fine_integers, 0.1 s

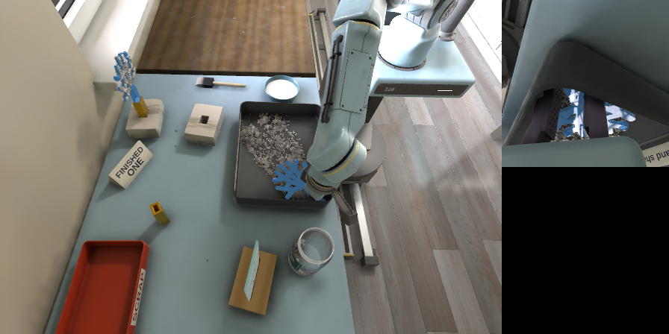R 595 -347 19, 0 0 -100, 69 -73 0, 23. Base. Camera 865 -498 614, -51 0 -86, -2 100 1
59510,-34666,1853,-29183,-11569,16,2279,0,0,0

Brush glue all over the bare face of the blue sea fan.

59554,-34748,1847,-29185,-11571,25,2278,0,0,0
